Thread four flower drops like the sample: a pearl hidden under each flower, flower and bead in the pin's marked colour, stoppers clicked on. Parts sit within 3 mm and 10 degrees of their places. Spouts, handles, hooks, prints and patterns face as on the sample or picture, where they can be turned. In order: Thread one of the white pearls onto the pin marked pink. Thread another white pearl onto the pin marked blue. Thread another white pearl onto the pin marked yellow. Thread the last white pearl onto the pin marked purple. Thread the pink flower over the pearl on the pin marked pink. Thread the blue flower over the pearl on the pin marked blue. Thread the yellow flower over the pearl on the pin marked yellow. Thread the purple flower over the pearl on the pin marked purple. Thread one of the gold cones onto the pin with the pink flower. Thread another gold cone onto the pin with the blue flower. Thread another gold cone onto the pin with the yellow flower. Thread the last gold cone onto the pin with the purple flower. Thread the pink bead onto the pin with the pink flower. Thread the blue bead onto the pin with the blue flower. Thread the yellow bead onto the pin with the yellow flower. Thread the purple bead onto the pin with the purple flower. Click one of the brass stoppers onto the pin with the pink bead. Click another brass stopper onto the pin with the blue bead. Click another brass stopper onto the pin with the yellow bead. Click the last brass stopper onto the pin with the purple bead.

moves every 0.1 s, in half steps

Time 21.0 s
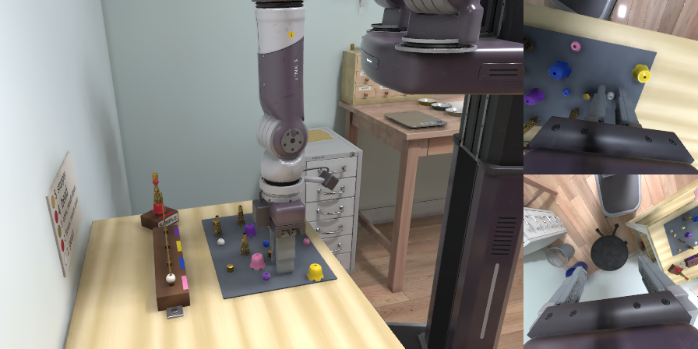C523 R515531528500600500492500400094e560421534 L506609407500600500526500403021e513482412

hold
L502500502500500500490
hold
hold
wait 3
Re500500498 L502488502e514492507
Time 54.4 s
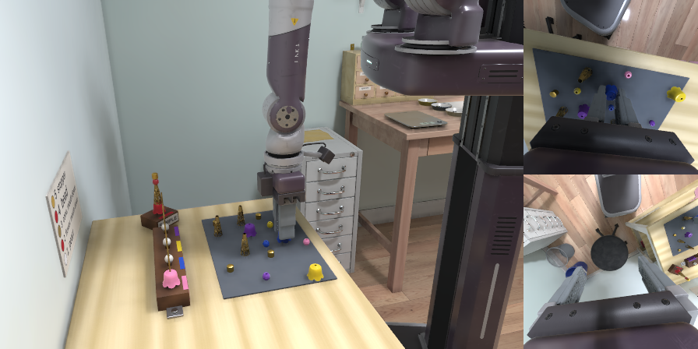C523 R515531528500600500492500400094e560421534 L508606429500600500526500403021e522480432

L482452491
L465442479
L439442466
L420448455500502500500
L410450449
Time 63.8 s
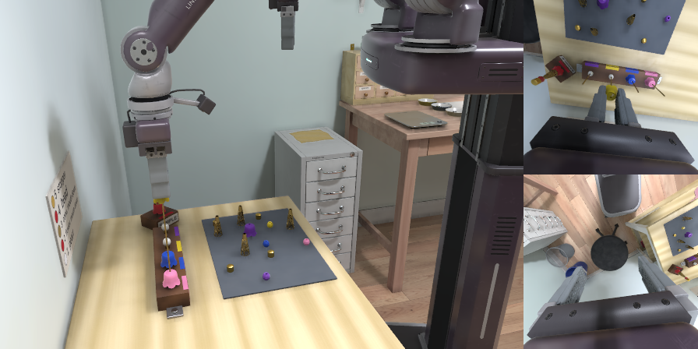C523 R515531528500600500492500400094e560420534 L456577415500600500524500403020e508476428

L502498500
L502500500
L502504500
L504512500
L504524500
L504536500
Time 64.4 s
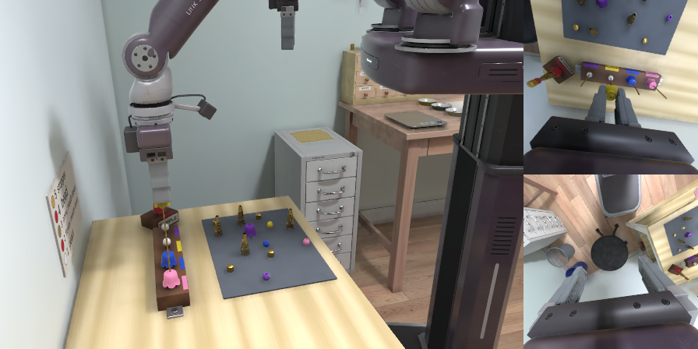C523 R515531528500600500492500400094e560420534 L456580415500600500524500403020e508478428

L502544500
L502546500
L502546502
L502544502
L500542500
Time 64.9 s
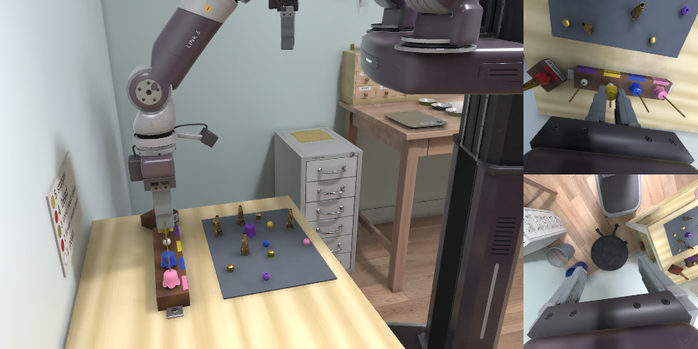C523 R515531528500600500492500400094e560420534 L456592415500600500524500403020e505488427

L500538500
L502528500
L504518502
L502506502
hold
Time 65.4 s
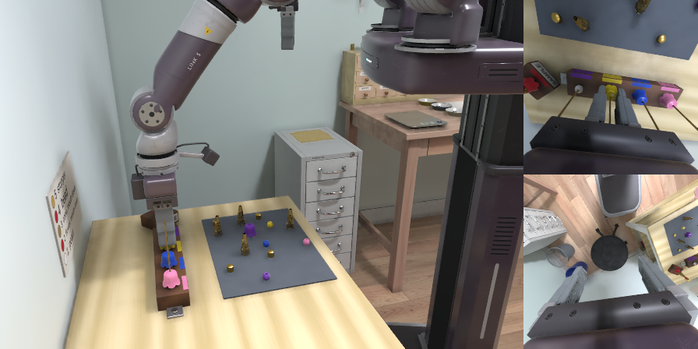C523 R515531528500600500492500400094e560420534 L456600415500600500524500403020e504494427

hold
hold
L502498500500500500510
L502498500500500500509
hold
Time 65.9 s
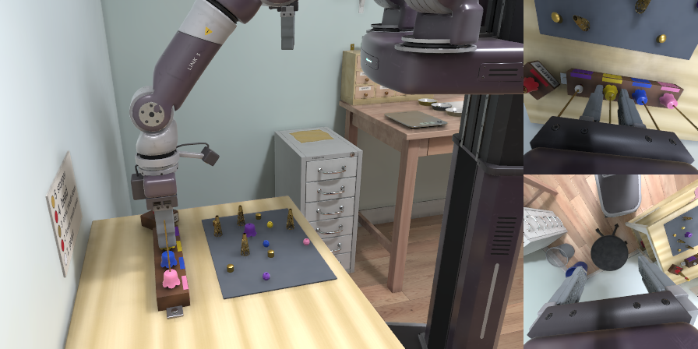C523 R515531528500600500492500400094e560420534 L456600415500600500524500403029e504494427

hold
L508494502
L518488505
L538480513
L563472524500496500500
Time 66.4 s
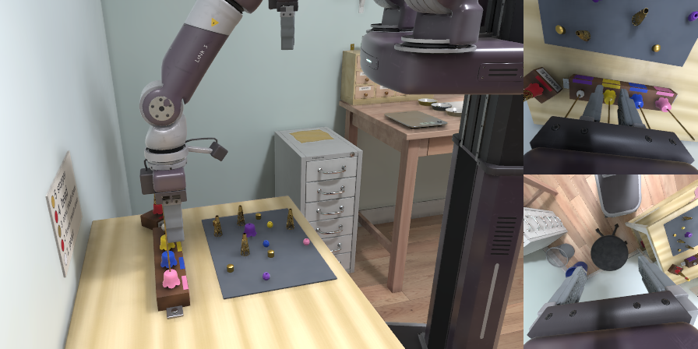C523 R515531528500600500492500400094e560420534 L461597417499600500524500403029e506490427

L583476537500488498500
L594490553500476498500
L594502563500470498500
L586504561500470500500e535476535
L576504553500474500500
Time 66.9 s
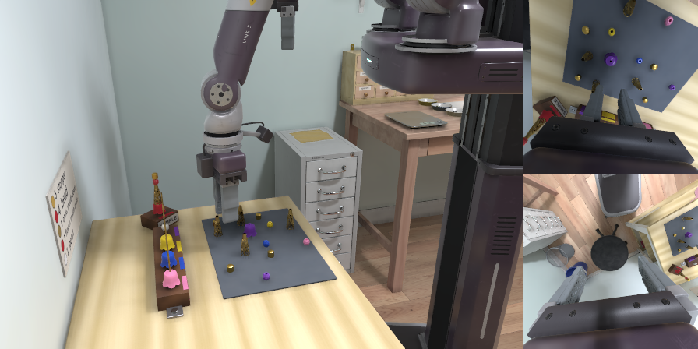C523 R515531528500600500492500400094e559420534 L483596430499600500544500410029e515478435

L562502542500482498500
L545502530500490498500
L531502519
L518500511
hold
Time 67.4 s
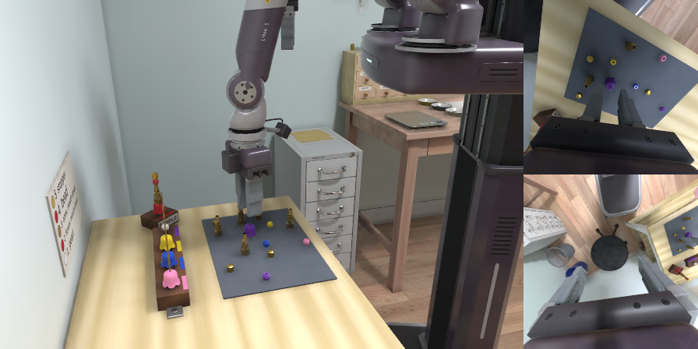C523 R515531528500600500492500400094e559420534 L491597436500600499550500413029e519475439

L502498502
hold
hold
L500510500
L500524500
L502536500
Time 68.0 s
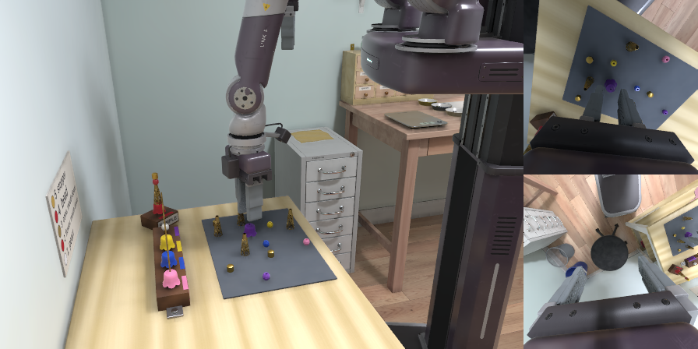C523 R515531528500600500492500400094e559420534 L491600436500600500550500413029e518478439

L502540500
L502532500
L502518500
L502506502
hold
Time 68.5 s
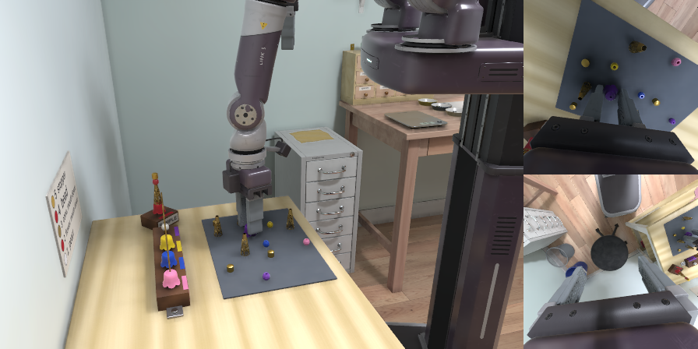C523 R515531528500600500492500400094e560420534 L491606437500600500550500413029e516484439

hold
L500498500500500500488
hold
hold
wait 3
L502488500
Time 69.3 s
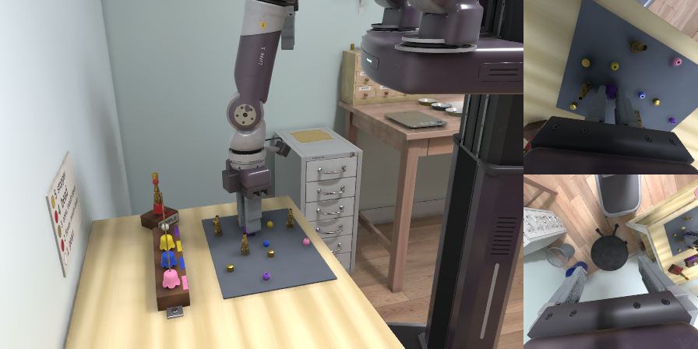C523 R515531528500600500492500400094e560420534 L491606437500600500550500413020e516484439

L500476500
L490456498
L474440495500504500500
L452436490500514500500
L433440486500526500500
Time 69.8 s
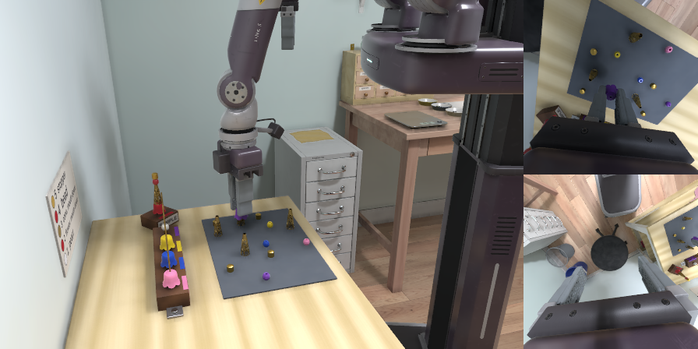C523 R515531528500600500492500400094e559420534 L486595435499600500546500411020e517475439

L427444487500532498500
L427448487500534498500
L429448487500534500500
L433450486500534502500
L434458488500530502500
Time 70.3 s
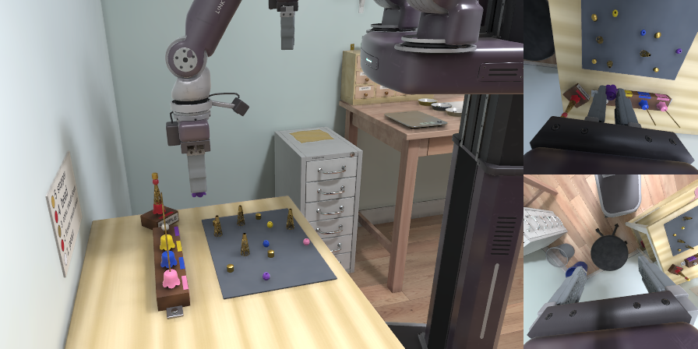C523 R515531528500600500492500400094e560420534 L468583432500600500521500402020e513472437

L436470488500526500500
L442484490500520500500
L454494492500512502500
L470500493
L482498497
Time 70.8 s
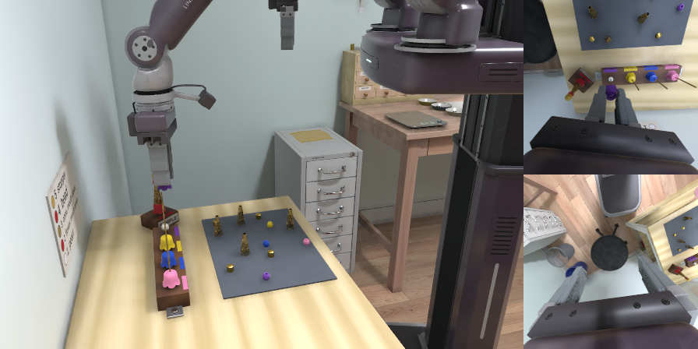C523 R515531528500600500492500400094e560420534 L453578429500600500503500400020e507476435

L494498498500500500500
hold
hold
L502498502
L502500502
L502504502
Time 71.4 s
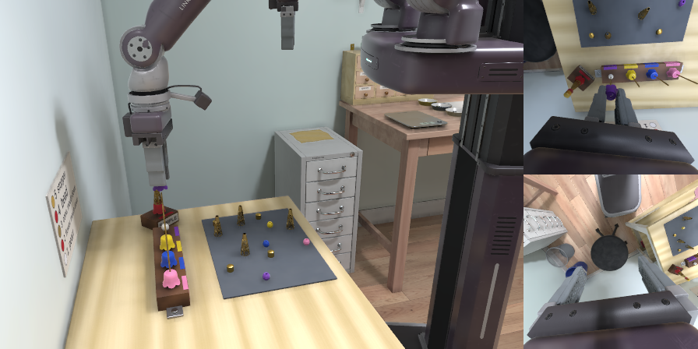C523 R515531528500600500492500400094e560420534 L452578428500600500503500400020e506477435

L502512500
L502524500
L504536500
L504546502
L502546502
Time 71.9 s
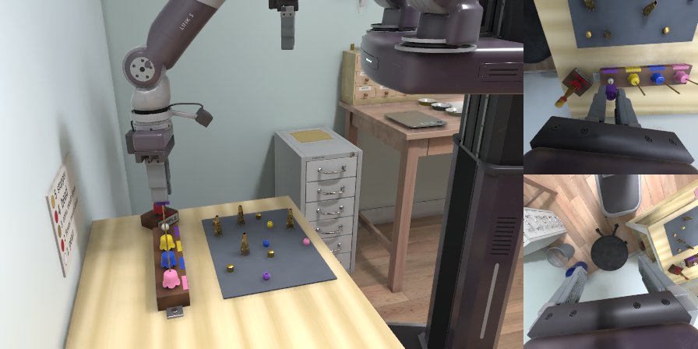C523 R515531528500600500492500400094e560420534 L452587429501600500503500400020e504483435

L502546502
L500544500
L502544500
L502540500
L502528500
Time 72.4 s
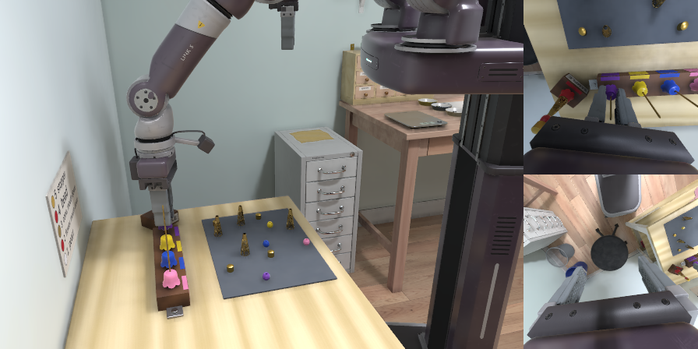C523 R515531528500600500492500400094e560420534 L452597429501600500503500400020e503493435

L500516500
L502506500
hold
hold
hold
